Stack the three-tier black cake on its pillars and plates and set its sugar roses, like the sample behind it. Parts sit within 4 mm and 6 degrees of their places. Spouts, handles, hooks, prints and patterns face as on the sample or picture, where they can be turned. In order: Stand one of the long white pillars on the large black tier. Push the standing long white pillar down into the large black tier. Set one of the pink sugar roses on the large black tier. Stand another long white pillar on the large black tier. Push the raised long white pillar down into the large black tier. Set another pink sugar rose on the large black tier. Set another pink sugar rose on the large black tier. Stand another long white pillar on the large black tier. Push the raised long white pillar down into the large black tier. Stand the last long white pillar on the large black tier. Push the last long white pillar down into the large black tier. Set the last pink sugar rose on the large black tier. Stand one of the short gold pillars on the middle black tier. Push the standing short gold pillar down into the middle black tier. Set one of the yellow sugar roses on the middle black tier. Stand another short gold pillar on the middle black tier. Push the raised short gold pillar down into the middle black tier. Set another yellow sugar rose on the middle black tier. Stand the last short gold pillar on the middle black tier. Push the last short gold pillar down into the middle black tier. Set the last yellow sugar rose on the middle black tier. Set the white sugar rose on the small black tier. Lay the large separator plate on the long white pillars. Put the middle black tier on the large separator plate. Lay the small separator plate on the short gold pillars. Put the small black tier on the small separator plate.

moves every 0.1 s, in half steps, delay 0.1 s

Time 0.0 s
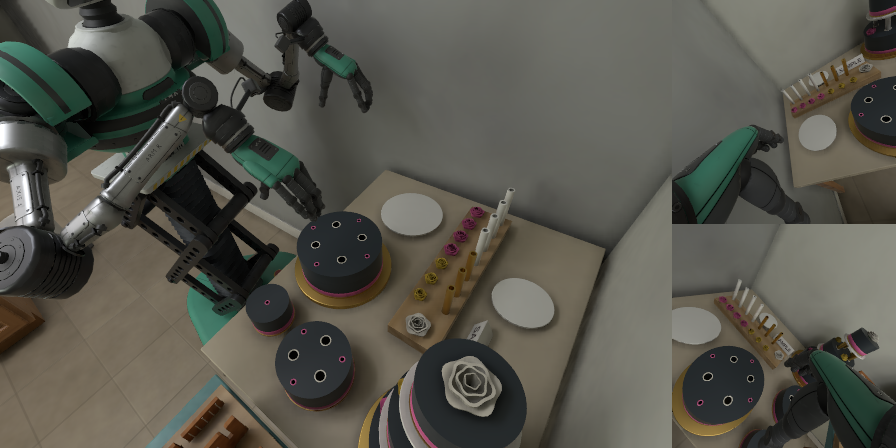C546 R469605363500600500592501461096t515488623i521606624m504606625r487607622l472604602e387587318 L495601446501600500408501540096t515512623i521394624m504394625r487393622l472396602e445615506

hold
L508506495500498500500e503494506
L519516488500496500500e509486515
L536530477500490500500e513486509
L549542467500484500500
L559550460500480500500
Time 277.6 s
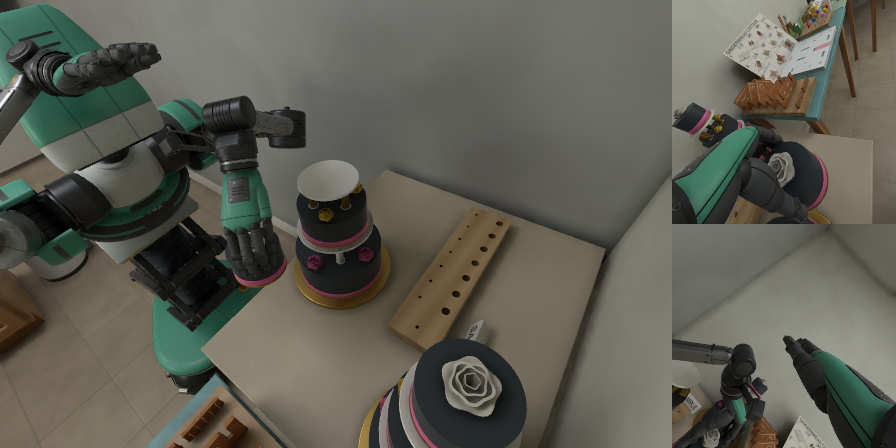C546 R424557362560565452566427483029t556604574i527643596m504653602r482645597l460620588e351575315 L451611341499600501490499600085t515503625i521404626m504403626r488407622l472405607e459609435

L570410497e476442474
L581420503498498498500e476442476
L585424512
L583426528
L573422545
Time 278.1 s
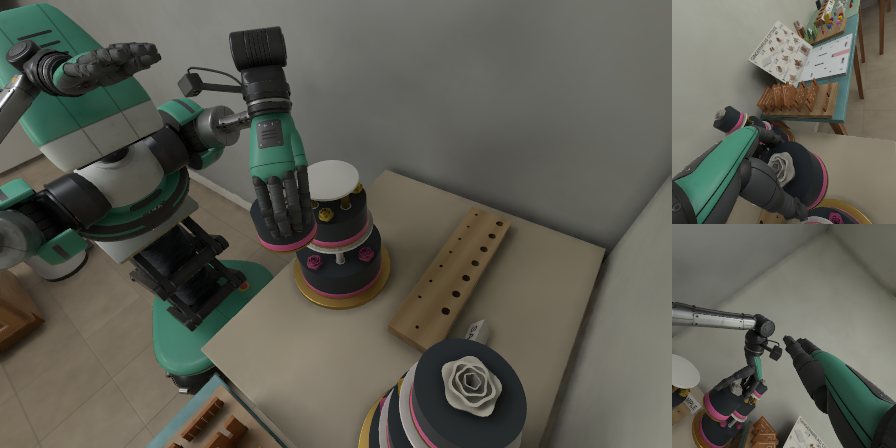C546 R424557362560565452566427483029t556604574i527643596m504653602r482645597l460620588e351575315 L471587342499600500490500599085t515503625i521404626m504403626r488407622l472405607e453593428

L556420563
L541424577
L528434586
L520450589
L514482581
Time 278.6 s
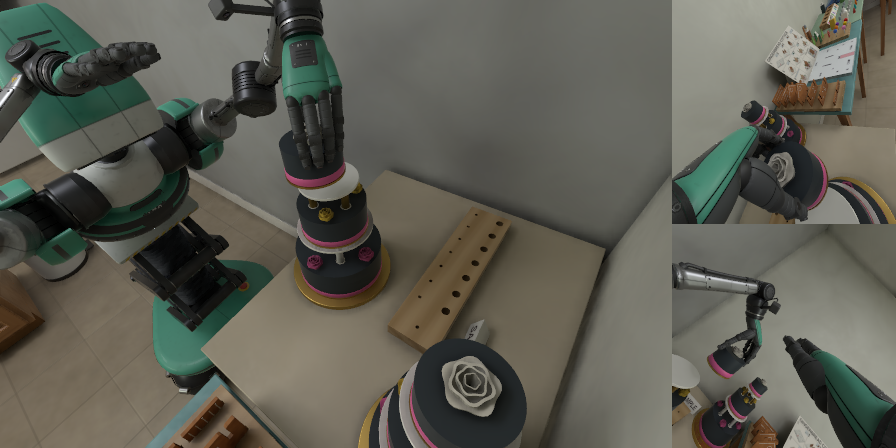C546 R424557362560565452566427483029t556604574i527643596m504653602r482645597l460620588e351575315 L483569359500600500490500599085t515503625i521404626m504403626r488407622l472405607e447580429

L510514567
L506552546e548560564
L503574530
L501574516
L499550506
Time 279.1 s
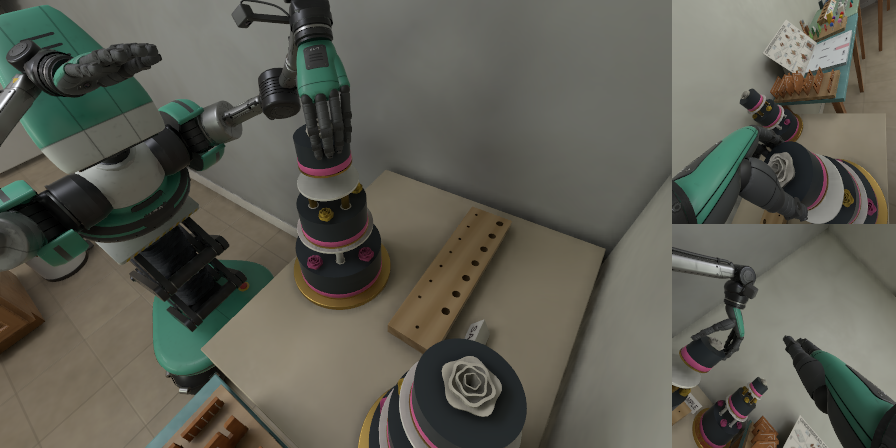C546 R424557362560565452566427483029t556604574i527643596m504653602r482645597l460620588e351576315 L485579372501600500489500599085t515503625i521404626m504403626r488407622l472405607e457590445

L496524500
hold
hold
hold
hold
L498496502t500487502
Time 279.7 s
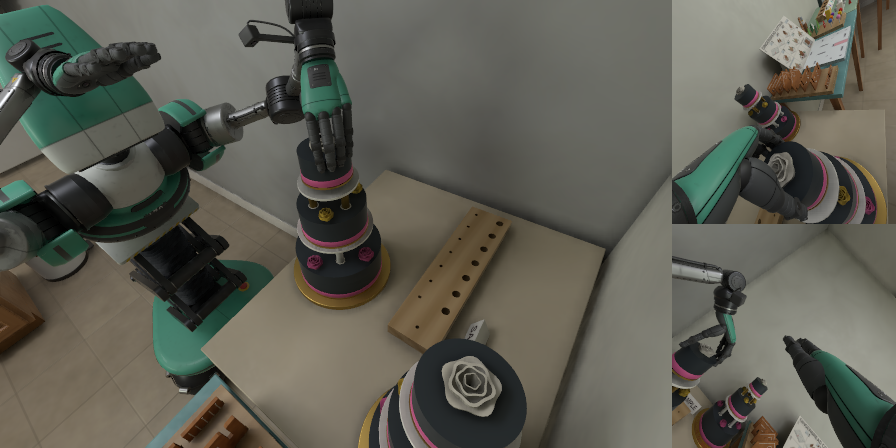C546 R424557362560565452566427483029t556604574i527643596m504653602r482645597l460620588e351575315 L485584373500600500489500599085t515503625i521404626m504403626r488407622l472405607e460596448

hold
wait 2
L496504502500502500500
L494510505
L496512504500502500500
L498508504
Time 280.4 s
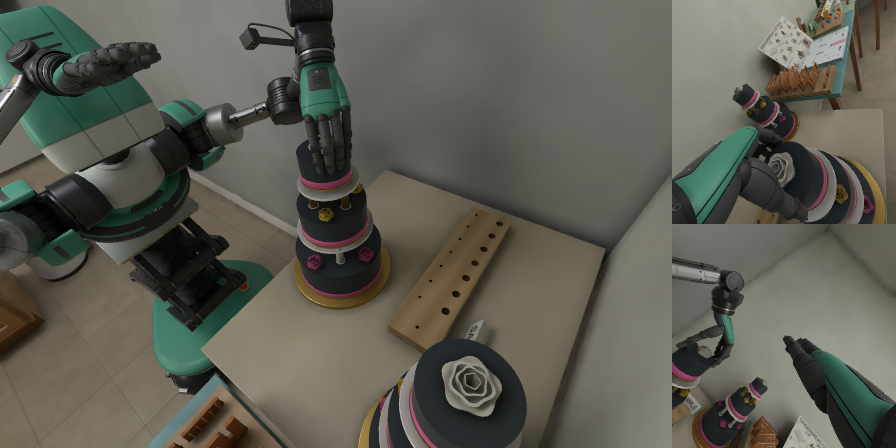C546 R424557362560565452566427483029t556604574i527643596m504653602r482645597l460620588e351575315 L485586373500600500490500600086t515504625i521404626m504403626r488408622l472405607e460597449

hold
L498498500
hold
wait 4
L498500502t500493501i500505500m500503500r500501500
Lt500501500i500501500m500501500r500501500
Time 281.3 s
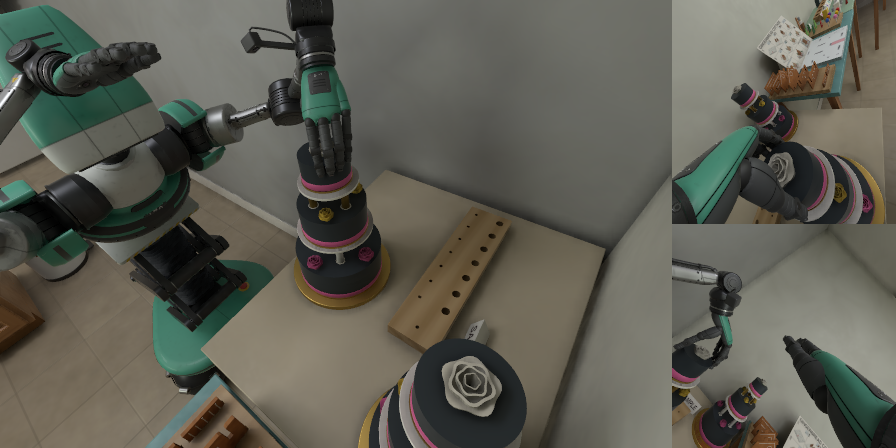C546 R424557362560565452566427483029t556604574i527643596m504653602r482645597l460620588e351575315 L485587373500600500491500600086t515504625i521404626m504403626r488408622l472405607e461599450

Li500499500m500499500r500499500l500499500
L500498500t500501500i500498501m500498500r500498500l500498499
Lt500501500i500500501m500497500r500497500l500497499
Li500498500m500497500r500497500l500496498
Lt500508496i500491496m500490498r500489499l499489494
Lt500511494i500487494m500489497r500485497l500488493
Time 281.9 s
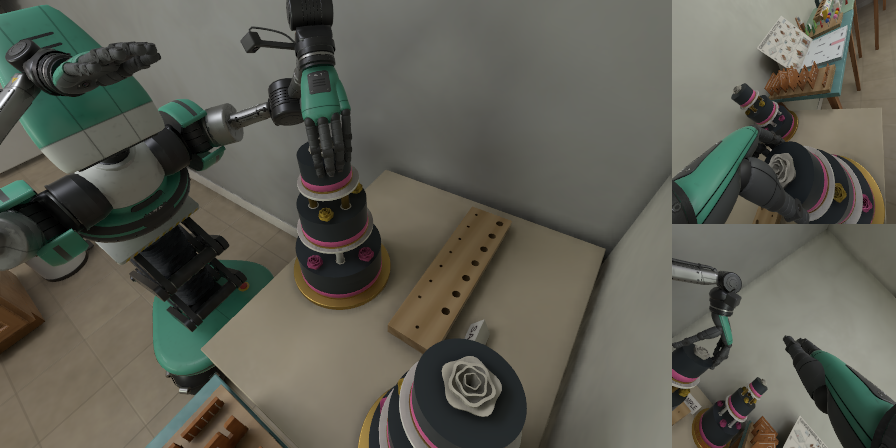C546 R424557362560565452566427483029t556604574i527643596m504653602r482645597l460620588e351575315 L485587373500600500491500600094t515509624i521400626m504400626r488405622l472403606e461599450

Lt500511494r500486497
Lt500504498i500496498
L498490502t500499501
L498476500
L500466500
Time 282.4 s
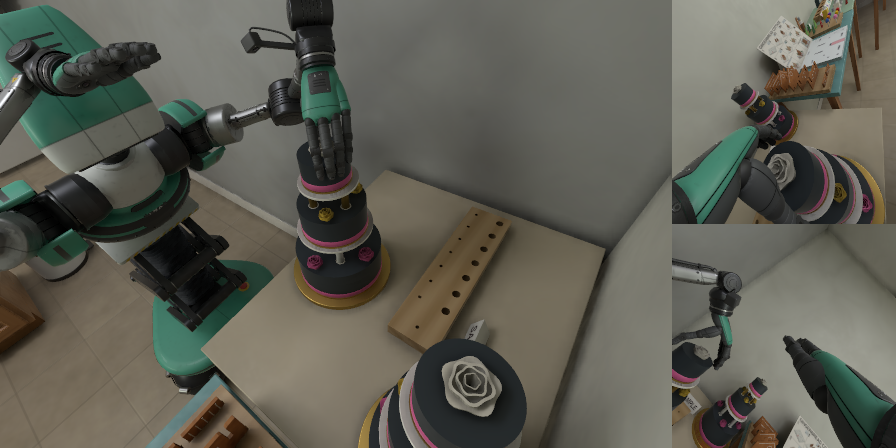C546 R424557362560565452566427483029t556604574i527643596m504653602r482645597l460620588e351575315 L485586374500600500491500600096t515518619i521389621m504389623r487388619l472391599e461598450

L498466500
L498474500
hold
L500496500
hold
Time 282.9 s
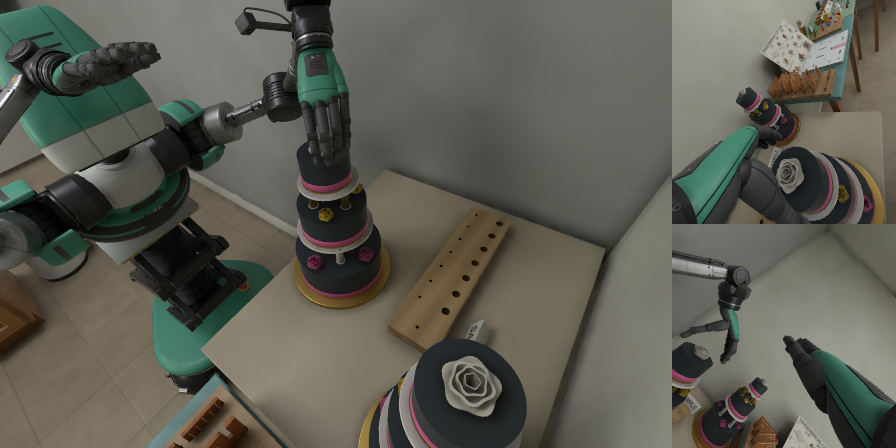C546 R424557362560565452566427483029t556604574i527643596m504653602r482645597l460620588e351575315 L485580373500600500491500600096t515517620i521389621m504389623r487388619l472391599e459594447

hold
hold
L496478500t500506497i500494496m500494496r500494496l500494496
L492456499t500511494i500488492m500489492r500493495l499489491
L475432492t500515490i500486490m500485489r500484488l498487487
L459422488t499513490i500486489r500488490
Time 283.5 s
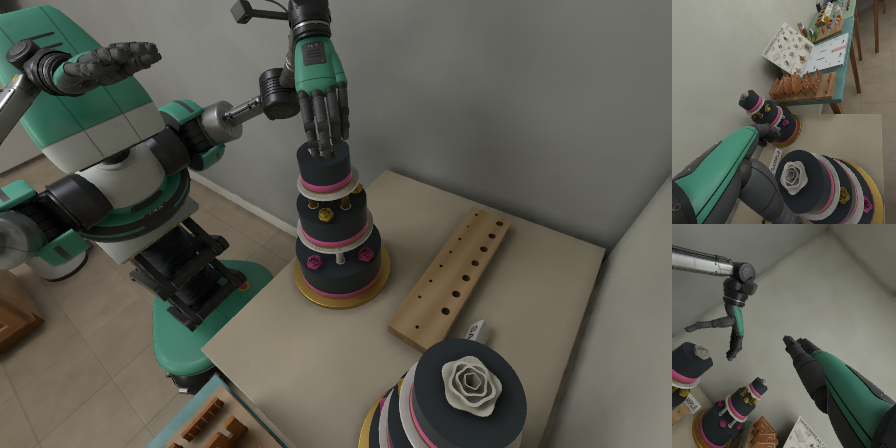C546 R424557362560565452566427483029t556604574i527643596m504653602r482645597l460620588e351575315 L484574373500600500491500600096t515525617i521381616m504381617r487383615l472385594e458590445

L444424485t499508492m500491493
L440434485t500504495r500495495
L449452489l499496496
L461468492
L480486496l499496495
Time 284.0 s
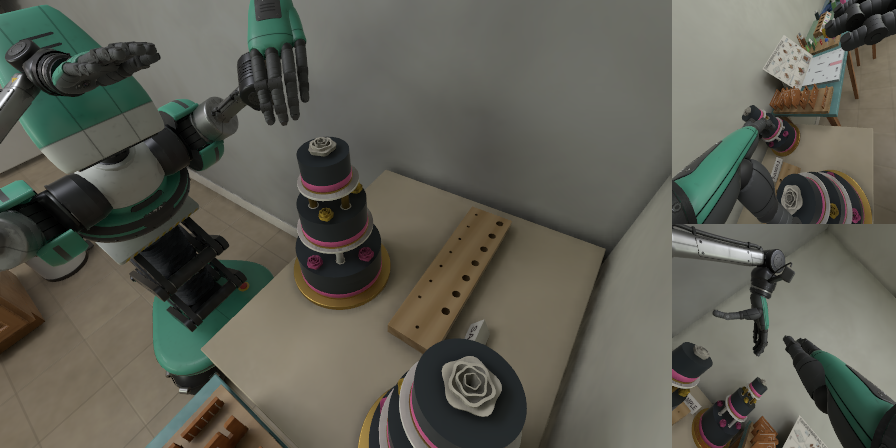C546 R424557362560565452566427483029t556604574i527643596m504653602r482645597l460620588e351575315 L471558370500600500491500600096t515536606i521370607m504370609r487370604l470378587e450578438

L494494499e496492504
hold
hold
hold
hold
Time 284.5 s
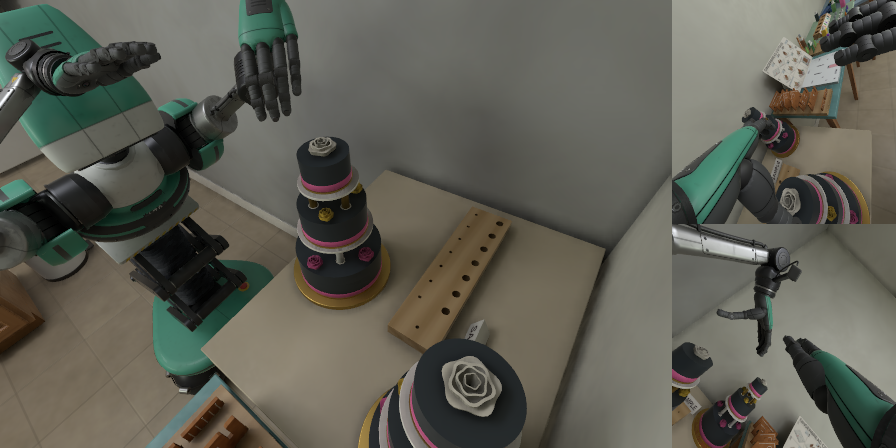C546 R424557362560565452566427483029t556604574i527643596m504653602r482645597l460620588e351575315 L469557370500600500491500600096t515536606i521370607m504370609r487369604l469375583e448576438

hold
hold
hold
hold
hold
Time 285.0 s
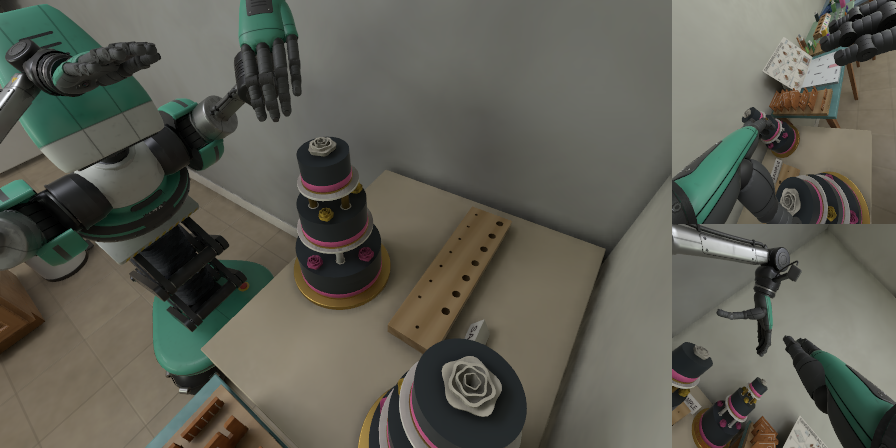C546 R424557362560565452566427483029t556604574i527643596m504653602r482645597l460620588e351575315 L469557370500600500491500600096t515536606i521370607m504370609r487369604l469375583e448576438

hold
hold
hold
hold
hold
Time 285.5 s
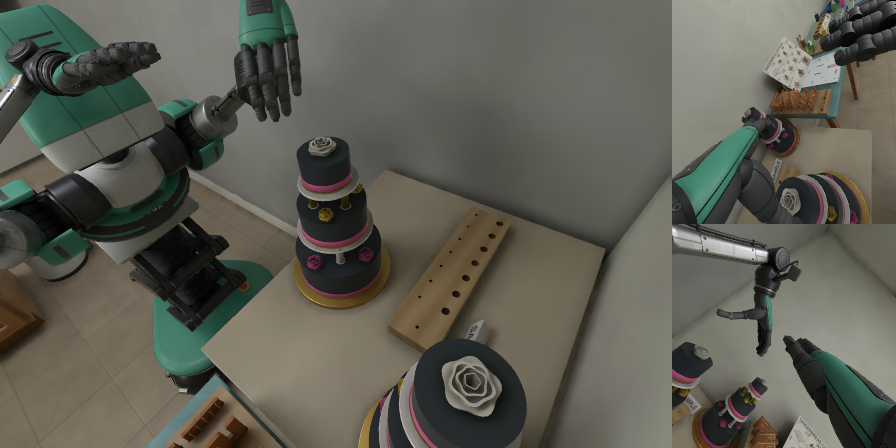C546 R424557362560565452566427483029t556604574i527643596m504653602r482645597l460620588e351575315 L469557370500600500491500600096t515536606i521370607m504370609r487369604l469375583e448576438

done
